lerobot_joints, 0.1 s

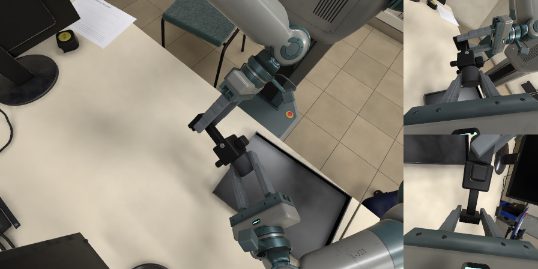R joints 109 5 -114 122 -119 91 -141, 579 3 160, 67 -16 -72, 72 -8 69, 57. L joints 75 34 -77 65 -40 101 -47, 591 142 159, -60 -67 -44, -71 19 68, 51. Torso joints 593. Camera 750 116 633, -28 -20 -94, -67 74 4
{"right_j1.pos": 108.8, "right_j2.pos": 4.9, "right_j3.pos": -113.6, "right_j4.pos": 121.9, "right_j5.pos": -118.9, "right_j6.pos": 90.7, "right_j7.pos": -141.2, "right_grip.pos": 45, "left_j1.pos": 75.1, "left_j2.pos": 33.7, "left_j3.pos": -76.5, "left_j4.pos": 64.6, "left_j5.pos": -40.3, "left_j6.pos": 101.0, "left_j7.pos": -47.2, "left_grip.pos": 40, "t1.pos": 593.2}

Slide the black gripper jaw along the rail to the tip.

{"right_j1.pos": 108.7, "right_j2.pos": 4.1, "right_j3.pos": -113.4, "right_j4.pos": 120.6, "right_j5.pos": -117.9, "right_j6.pos": 91.0, "right_j7.pos": -141.3, "right_grip.pos": 64, "left_j1.pos": 75.2, "left_j2.pos": 34.0, "left_j3.pos": -76.5, "left_j4.pos": 64.2, "left_j5.pos": -40.3, "left_j6.pos": 101.5, "left_j7.pos": -47.4, "left_grip.pos": 32, "t1.pos": 593.3}
